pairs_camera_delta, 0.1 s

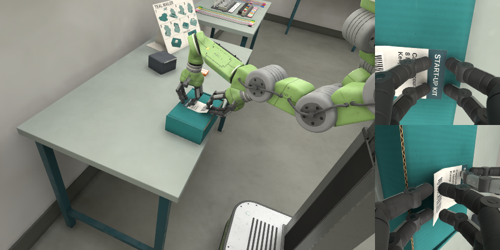R 99 -75 1036, -77 26 59, -52 -79 -34, 5, tips 18 -13 145, 18 9 144, -18 9 144, -18 -13 147. L 3 -107 1066, -15 74 65, -91 -36 20, 15, tips 18 16 146, 18 -15 147, -18 -16 147, -18 16 147. Base. Camera 1506, 13 -75 -65

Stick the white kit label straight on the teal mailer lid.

R: position x=+5 y=+0 z=-2 rotation rx=+0.0 ry=+0.5 rz=-0.1 grip=+12 thumb thumb_x=+0 thumb_y=-4 thumb_z=+1 index index_x=+0 index_y=+8 index_z=+3 middle middle_x=+0 middle_y=+9 middle_z=+3 ring ring_x=+0 ring_y=-5 ring_z=+0 | L: position x=-2 y=+12 z=+5 rotation rx=-0.2 ry=-0.5 rz=+0.0 grip=-2 thumb thumb_x=+0 thumb_y=-1 thumb_z=+0 index index_x=+0 index_y=+1 index_z=+1 middle middle_x=+0 middle_y=+2 middle_z=+1 ring ring_x=+0 ring_y=+1 ring_z=+1 | base forward=+0 left=+0 turn_left=+0.0
